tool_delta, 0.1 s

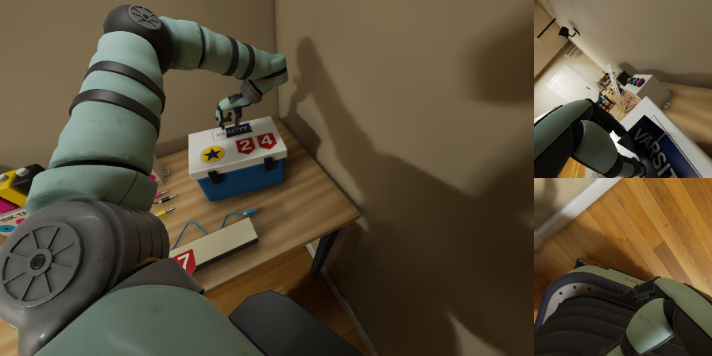R 168 944 -211, -46 45 76, 14 89 -44, 81, tips 13 -10 103, 18 89 104, 3 90 105. L -150 347 491, -30 95 -8, 91 31 28, 18, tips 10 -14 106, 14 -51 104, 6 -38 53. Base. Head 36 44. Camera 1348, -6 77 63, 100 8 0

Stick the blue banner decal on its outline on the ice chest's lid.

R500500500500500500500t500500500i500500500m500500500 L499500502500500500501t500501499i500500500m500500500 B500500500
